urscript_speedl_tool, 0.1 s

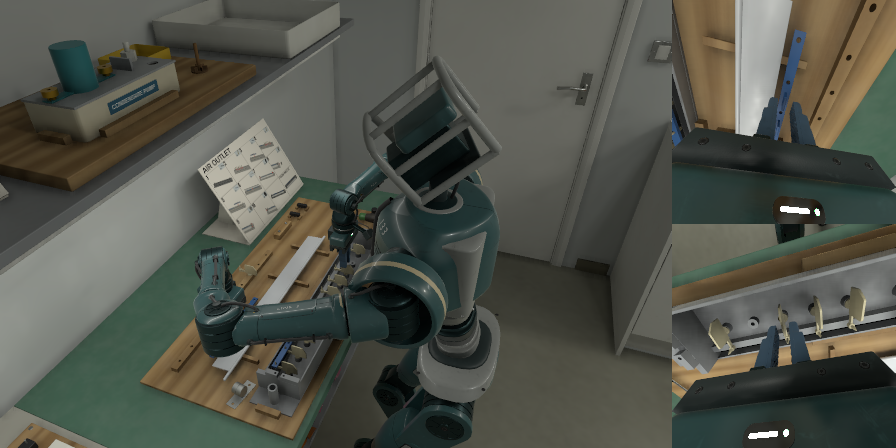R -1 933 1126, 0 100 0, -38 0 -93, 16. L -311 945 899, 0 100 -1, -92 1 38, 19. Base. Camera 1828, -2 58 82, 100 3 0

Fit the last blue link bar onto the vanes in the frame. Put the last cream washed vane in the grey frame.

speedl(in_tool([-0.173, 0.061, -0.097, 0.00, -0.02, -0.08]), a=5) # right
rq_move(212) # right
speedl(in_tool([0.000, 0.000, 0.000, 0.00, 0.00, 0.00]), a=5) # left
rq_move(212) # left
set_base([0.000, 0.000, 0.00])
